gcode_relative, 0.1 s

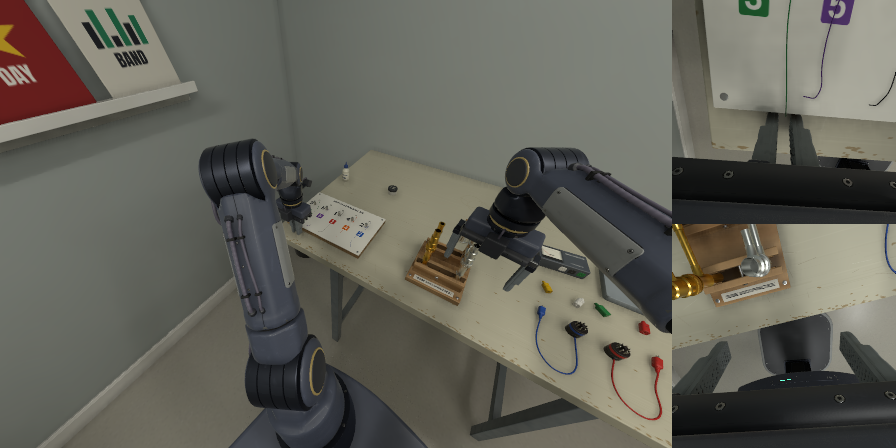R 443 43 1055, 0 0 -100, 0 -100 0, 110. L 359 552 874, 0 0 -100, 17 -99 0, 11. Camera 32 58 1455, 53 49 -69, 68 -73 0

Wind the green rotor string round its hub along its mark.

T2 G91 G1 X0.0 Y0.0 Z0.0 A0.0 B0.0 C0.0 S7.9
